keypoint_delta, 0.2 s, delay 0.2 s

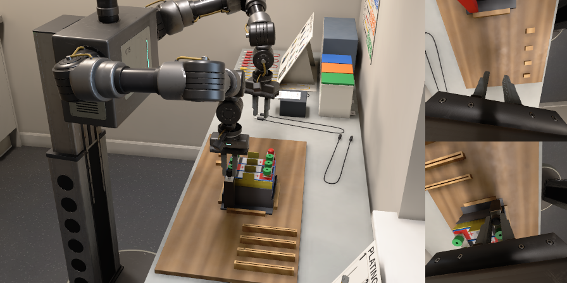R 45 859 1394, 0 100 -1, -98 0 18, 19. L 164 822 1724, 0 100 0, -87 0 50, 30. Base. Camera 1009, 0 48 88, 100 1 0

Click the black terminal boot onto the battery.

R499511500483500503519500497 L500500500 B500500500
